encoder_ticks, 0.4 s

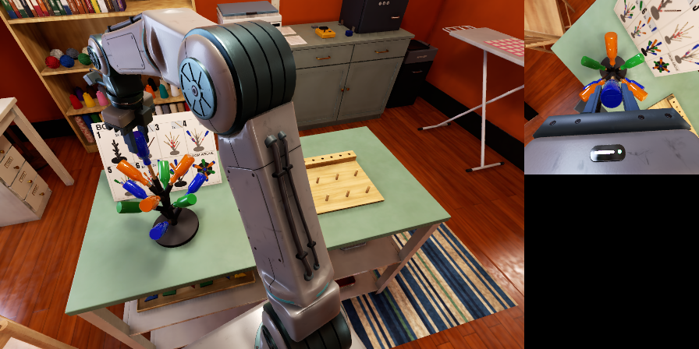R joints -1 21 16 87 -1 65 -27, 573 146 386, 12 12 -99, 68 -73 -1, 34. Torso joints 554. Base. Head -28 46. Camera -22 112 788, 62 -33 -71, -47 -88 0
2036,2290,2236,3034,2035,2785,1745,34,554,0,0,2048,1727,2571

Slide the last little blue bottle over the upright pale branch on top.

2035,2307,2232,3090,2031,2712,1744,30,554,0,0,2048,1727,2571
